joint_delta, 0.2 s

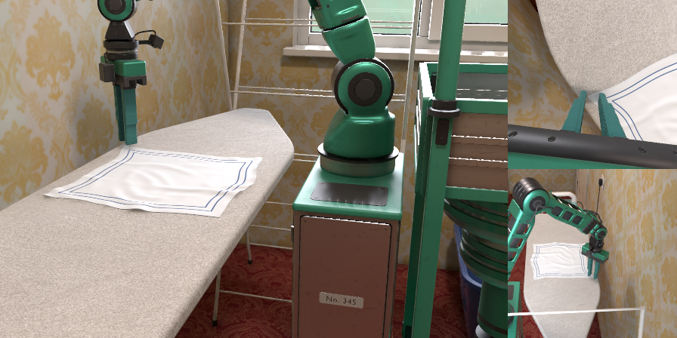R joints -12 19 15 115 8 46 -30, 727 137 863, 0 0 -100, -77 64 0, 25. Camera 172 1146 1171, 25 -91 -32, -96 -26 0

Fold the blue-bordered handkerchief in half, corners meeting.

R499507501499502495510501
